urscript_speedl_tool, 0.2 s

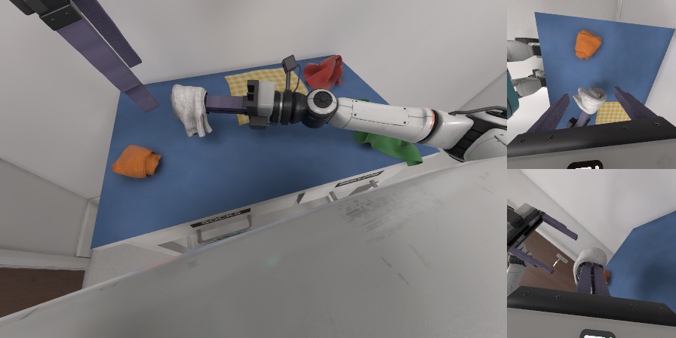R -127 237 311, -100 0 8, 5 84 54, 4. L -189 161 275, 12 98 18, -47 -10 88, 110. Base. Head -19 58. Camera 1138, 0 85 53, 100 0 0

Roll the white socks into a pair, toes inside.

speedl(in_tool([0.000, 0.000, 0.000, 0.00, 0.00, 0.00]), a=5) # right
rq_move(246) # right
speedl(in_tool([-0.028, 0.023, 0.015, 0.18, 0.19, 0.60]), a=5) # left
rq_move(30) # left
set_base([0.000, 0.000, 0.00])
set_head([0.00, 0.00])
